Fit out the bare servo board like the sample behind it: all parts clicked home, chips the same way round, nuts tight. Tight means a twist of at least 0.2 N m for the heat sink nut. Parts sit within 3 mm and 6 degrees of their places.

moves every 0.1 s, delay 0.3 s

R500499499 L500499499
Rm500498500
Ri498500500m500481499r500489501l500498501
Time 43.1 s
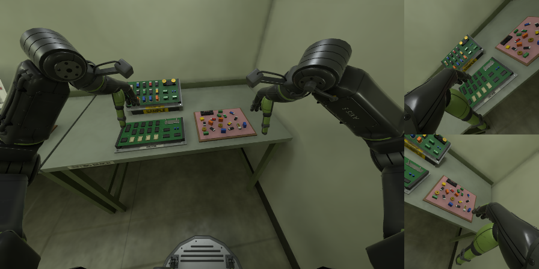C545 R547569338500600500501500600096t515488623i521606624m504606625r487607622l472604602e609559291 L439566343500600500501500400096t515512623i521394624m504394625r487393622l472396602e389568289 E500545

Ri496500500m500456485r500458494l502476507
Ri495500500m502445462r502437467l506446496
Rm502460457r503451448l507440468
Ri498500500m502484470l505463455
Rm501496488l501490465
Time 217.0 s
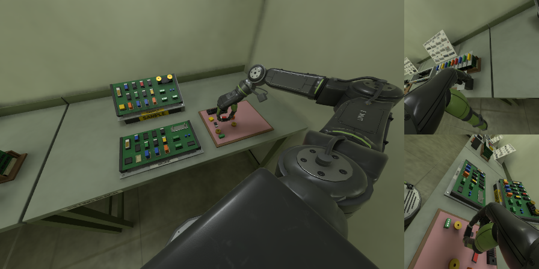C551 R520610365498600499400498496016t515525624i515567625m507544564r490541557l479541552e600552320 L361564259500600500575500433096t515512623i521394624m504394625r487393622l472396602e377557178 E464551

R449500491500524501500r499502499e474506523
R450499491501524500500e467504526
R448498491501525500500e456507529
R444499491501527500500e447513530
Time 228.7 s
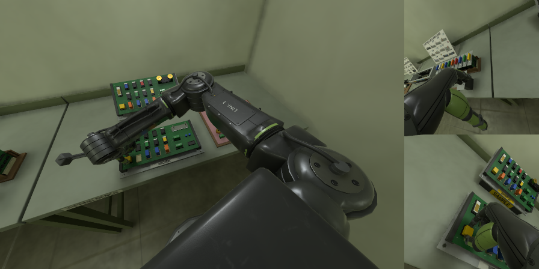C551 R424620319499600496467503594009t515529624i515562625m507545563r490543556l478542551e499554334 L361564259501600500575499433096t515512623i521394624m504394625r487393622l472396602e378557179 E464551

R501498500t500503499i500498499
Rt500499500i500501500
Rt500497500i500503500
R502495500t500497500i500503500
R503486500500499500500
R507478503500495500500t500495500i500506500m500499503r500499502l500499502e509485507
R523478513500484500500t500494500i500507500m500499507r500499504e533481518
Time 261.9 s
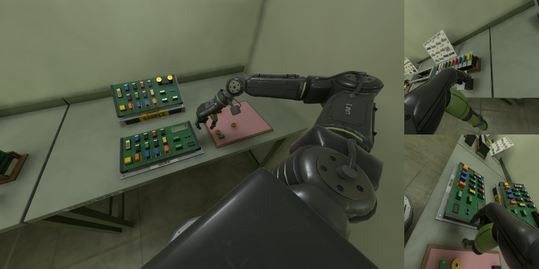C551 R509612354500600501401500486023t515520625i515573625m507544574r490540566l479539560e597551323 L361566259501600500575500433096t515512623i521394624m504394625r487393622l472396602e377558178 E464551

R515518499499492499500
R505511500
R501503500500499499500
hold
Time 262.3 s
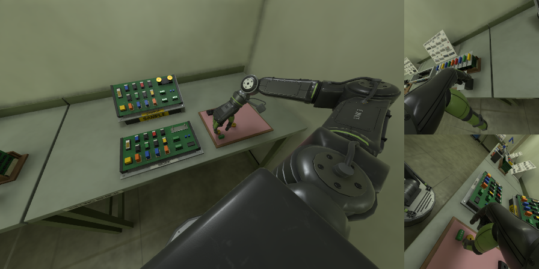C551 R523619353500600500408500461023t515520625i515573625m507544574r490540566l479539560e600552320 L361566259500600500575500433096t515512623i521394624m504394625r487393622l472396602e377558178 E464551

hold
R500505500
R500512500500501500500t500502500
R500515500t500506499i500495499m500500499r500500499l500500499
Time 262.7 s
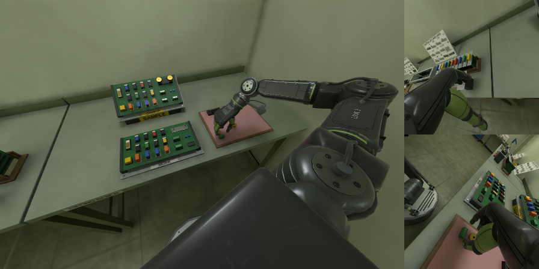C551 R524620353501600500408501461023t515520625i515573625m507544574r490540566l479539560e600552320 L361566259501600500575500433096t515512623i521394624m504394625r487393622l472396602e377558178 E464551

R500514500500501500500t500505500i500496500m499500500r499500500l500501500
R500509499t500505500i500496500
R501503499t500503500i500497500m500500501r500500501
Rt500504500i500496500
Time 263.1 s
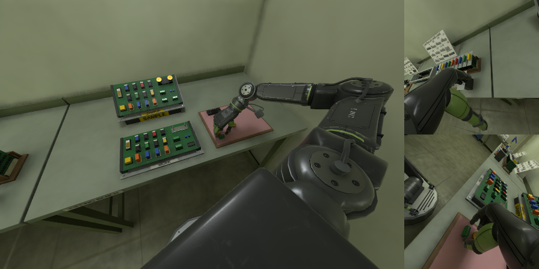C551 R524626354501600500408501462017t515525624i515570625m506543574r490540566l479539559e599553322 L361566259501600500575500433096t515512623i521394624m504394625r487393622l472396602e377558178 E464551

Rt500504500i500496500l500499500
R500500499t500501500i500499500
Rt500505499i501496499m500500499r500500499l500500499
R500497499t500509497i501491497m500500497r500500497l501500497
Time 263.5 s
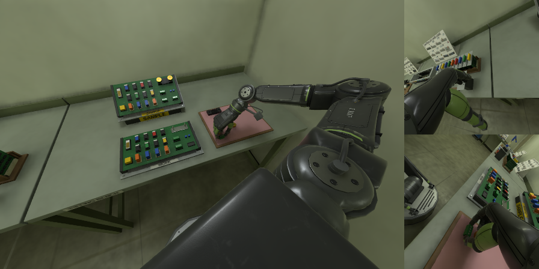C551 R524627354501600500408501462013t515528625i515568625m506543574r490540566l479539560e599553322 L361566259501600500575500433096t515512623i521394624m504394625r487393622l472396602e377558178 E464551

R500487500t501511497i501490497
R498475499t501511497i501490498m500500497r500500497l501500497
R485466494m500500497r500500497
R468463488499501500500m500500497r500500497l500500498
R452474482499502500500m500500497r500500497l500500498
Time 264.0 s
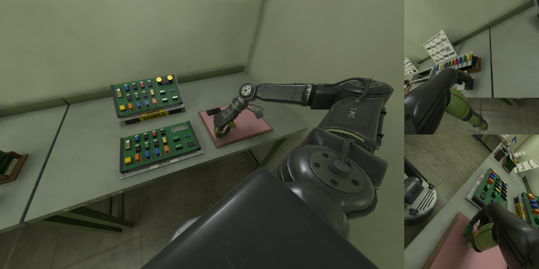C551 R523620353501600500407501462011t515529624i515567625m507543571r490540563l479539556e600553320 L361566259501600500575500433096t515512623i521394624m504394625r487393622l472396602e377558178 E464551

R442490478499502500500e471493527 Le499500500
R440502478499502500500i501489497m500500497r500501497l500501498
R446508480
R464517485m500500497r500501498l500501498
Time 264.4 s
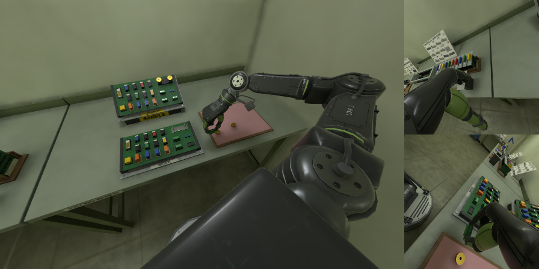C551 R504611346501600499407500464011t515529624i515567625m507544568r490540560l479539554e592550328 L361565259500600500575500433096t515512623i521394624m504394625r487393622l472396602e377557178 E464551

R483521493500501501500
R496514498m500501498r499501498l500501499
R501505499
hold
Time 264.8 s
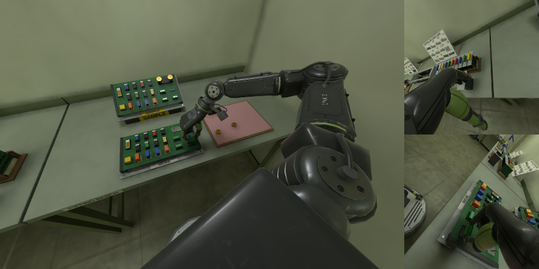C551 R488617341501600499406501465011t515529624i515567625m507544564r491541557l479540552e580550337 L361565259501600500575500433096t515512623i521394624m504394625r487393622l472396602e378557178 E464551

hold
hold
hold
R502500500
R502501501
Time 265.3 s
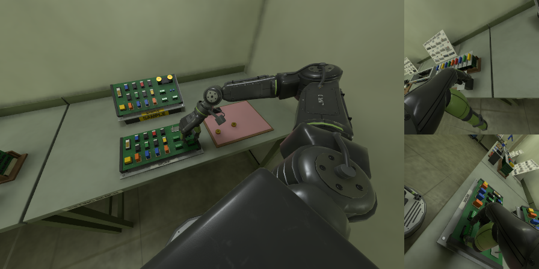C551 R487619340500600499406500466012t515529624i515567625m507545563r490542556l478541551e579550337 L361565259501600500575500433096t515512623i521394624m504394625r487393622l472396602e377557178 E464551

R501501500
R501501499
R501502499
R501504499
R501505499
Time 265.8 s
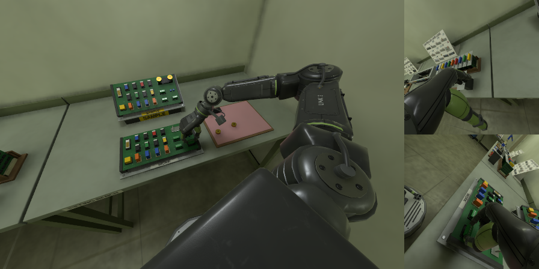C551 R487619341500600499406500466012t515529624i515567625m507545563r490542556l478541551e579551337 L361565259501600500575500433096t515512623i521394624m504394625r487393622l472396602e377557178 E464551

R501504500
R501504500
R501505500
R501505500
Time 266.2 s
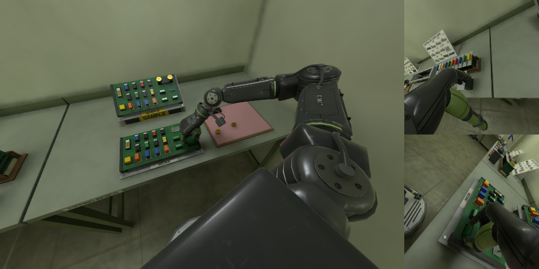C551 R488621341500600499406500466012t515529624i515567625m507545563r490542556l478541551e579551337 L361565259501600500575500433096t515512623i521394624m504394625r487393622l472396602e377557178 E464551

R501505500500500500500
R501500500
R502496500
R501496500
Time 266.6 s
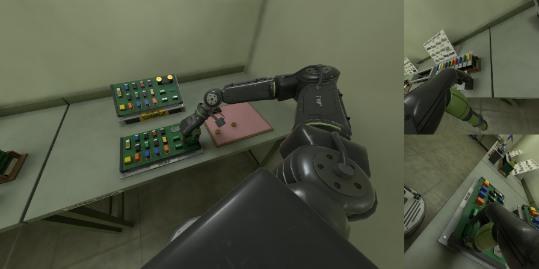C551 R487622341500600499406499466012t515528624i515566625m507545563r490542556l478541551e579551338 L361565259501600500575500433096t515512623i521394624m504394625r487393622l472396602e377557178 E464551

hold
R501496499
hold
Rt501508498i502492498r500501500
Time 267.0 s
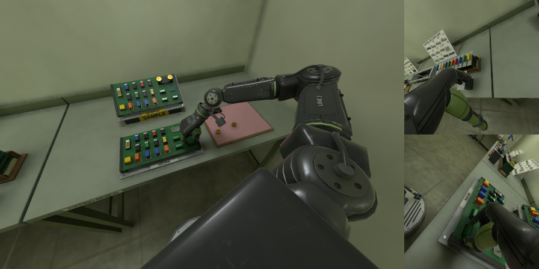C551 R488621341500600498406500466012t515529624i515567625m507545563r490542556l478541551e579551337 L361565259501600500575500433096t515512623i521394624m504394625r487393622l472396602e377557178 E464551

R501498500t500503499i500497499
Rt500499500i500501500r500499500
Rt500497500i500503500r500499500
R500496500t500496500i500503500
R501488500
R503480503500503500500t500493500i500505500m500499504r500499502l500499502
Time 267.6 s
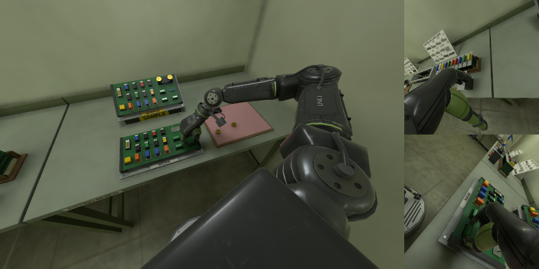C551 R488621341500600499406500466014t515528624i515569625m507545563r490542556l478541551e579551337 L361565259501600500575500433096t515512623i521394624m504394625r487393622l472396602e377557177 E464551

R510479518500512500500t500493500m500499507r500499506l500499503
R518483534500522500500t500494500i500504500m500499507e518493488
R522489543500530500500m500500506l501499505
R523495545500534499500m499500504r500500502
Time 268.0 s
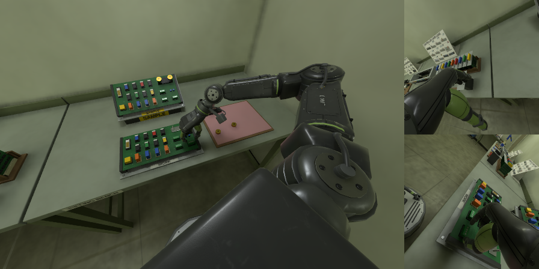C551 R489614344500600499404500474023t515521624i515574625m507543567r490540559l478540553e583550335 L361565259501600500575500433096t515512623i521394624m504394625r487393622l472396602e377557178 E464551

R523499544500535499500r500500502l501499504
R522499543501536499500r500500502l500500502
R521499542501537499500m500500501r500500502
R521499542501536499500r500500502
